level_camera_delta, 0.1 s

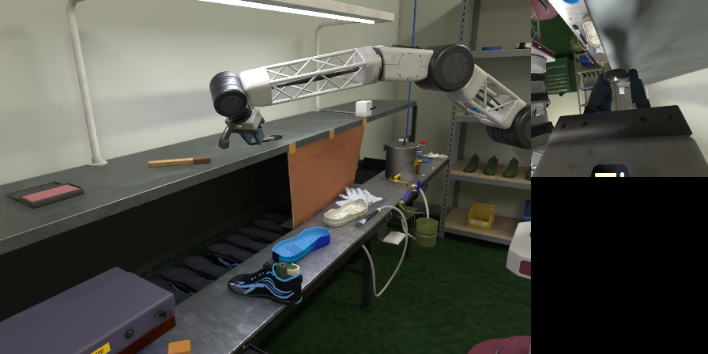R -43 215 1140, 33 75 57, -86 0 50, 30. Camera 602, -1 29 96, 100 4 0

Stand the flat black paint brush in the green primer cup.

R535484511492517505470
